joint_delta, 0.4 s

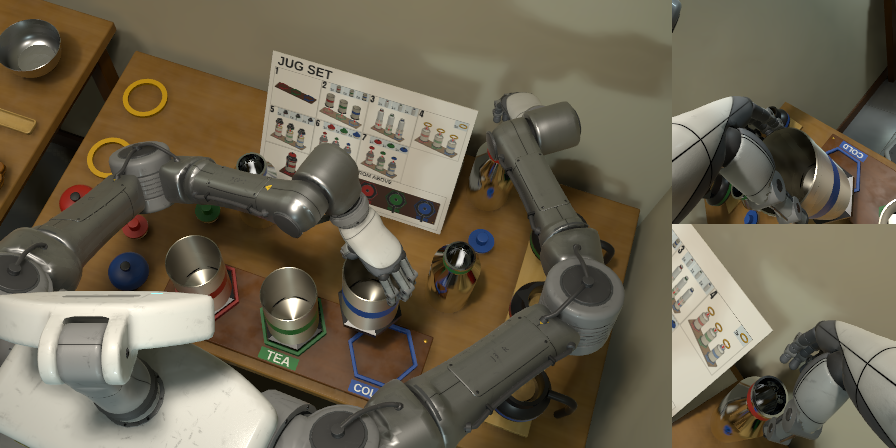R joints 69 48 -79 71 79 -37 12, 818 -252 240, 0 0 -100, 87 50 0, 75, tips 11 5 134, 25 96 135, 7 97 135, -11 98 131. L joints 52 16 -54 119 68 -82 -9, 426 -138 305, 0 1 -100, 27 96 1, 96, tips 9 6 134, 26 -104 135, 7 -108 135, -11 -105 132. Torso joints 857. Base. Camera -18 -285 1528, 38 18 -91, 42 -91 0

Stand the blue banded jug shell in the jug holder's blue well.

R500499500499500500500500t500500500i500501500m500500500r500500500 L429447404444385563473485t502443497i497534498m500520499r501507501 B500500500
